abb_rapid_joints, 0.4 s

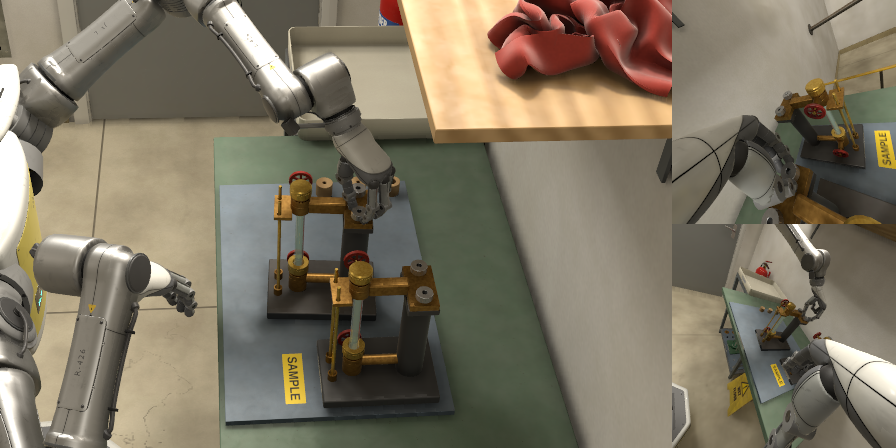R joints 43 89 15 132 -63 93 -153, 313 -260 298, 0 0 -100, 79 61 0, 104, tips 9 -10 133, 25 112 135, 7 113 135, -11 113 131. L joints 121 49 -101 98 110 -41 21, 679 1 254, 1 0 -100, -65 76 -1, 17, tips 16 -32 134, 26 -67 136, 8 -64 135, -11 -44 67. Torso joints 630. Base. Camera 384 -1311 1472, 14 72 -68, 99 -14 5
T_ROB_R: MoveAbsJ [42.9,88.8,15.2,131.8,-63.3,93.0,-152.7], vmax, fine, tool0;
T_ROB_R: g_MoveTo 103.7;
T_ROB_R: Set_thumb [8.8,-10.0,133.1];
T_ROB_R: Set_index [24.9,112.3,134.9];
T_ROB_R: Set_middle [6.5,112.7,135.3];
T_ROB_R: Set_ring [-11.4,113.1,131.3];
T_ROB_L: MoveAbsJ [120.5,49.1,-100.7,97.9,110.1,-41.4,21.0], vmax, fine, tool0;
T_ROB_L: g_MoveTo 16.7;
T_ROB_L: Set_thumb [15.6,-32.5,133.7];
T_ROB_L: Set_index [26.1,-66.8,135.7];
T_ROB_L: Set_middle [7.6,-63.9,134.9];
T_ROB_L: Set_ring [-10.5,-43.7,66.8];
Set_torso [630.0];
Set_base [0.0,0.0,0.0];

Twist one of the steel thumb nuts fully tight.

T_ROB_R: MoveAbsJ [42.7,88.7,15.7,131.9,-63.2,93.2,-152.6], vmax, fine, tool0;
T_ROB_R: Set_thumb [8.8,-9.9,133.1];
T_ROB_R: Set_index [24.9,112.2,134.9];
T_ROB_L: MoveAbsJ [113.6,48.8,-89.9,92.3,119.1,-49.1,-1.8], vmax, fine, tool0;
T_ROB_L: g_MoveTo 1.1;
T_ROB_L: Set_thumb [19.6,-66.6,119.7];
T_ROB_L: Set_index [22.5,-45.7,127.7];
T_ROB_L: Set_middle [6.0,-47.0,126.9];
T_ROB_L: Set_ring [-10.5,-44.7,62.9];
Set_base [0.2,0.0,0.0];
